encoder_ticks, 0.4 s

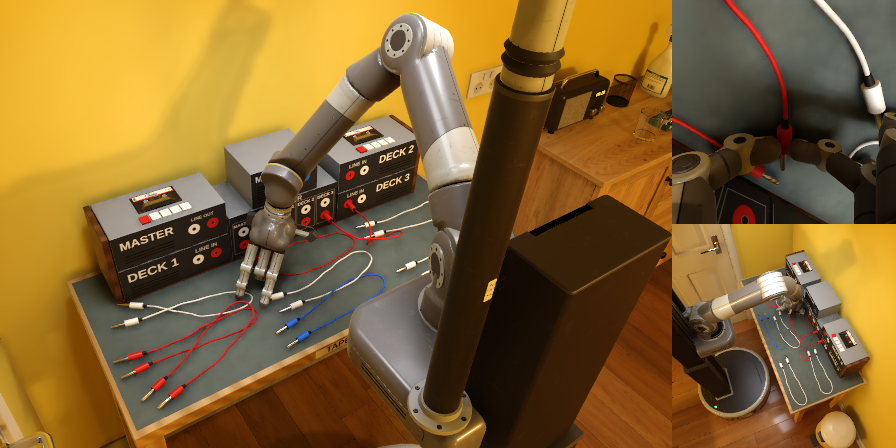R joints 23 53 36 111 -54 28 -99, 568 106 10, 6 18 -98, -70 71 8, 6, tips 0 -15 158, 30 106 171, 0 14 160, -30 96 176. Torso joints 802. Camera -363 570 996, 63 -45 -63, -55 -83 4
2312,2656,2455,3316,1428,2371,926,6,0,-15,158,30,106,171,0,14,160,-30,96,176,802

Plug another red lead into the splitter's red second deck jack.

2327,2598,2467,3363,1447,2364,958,0,0,1,148,30,107,171,0,-10,144,-30,93,177,802
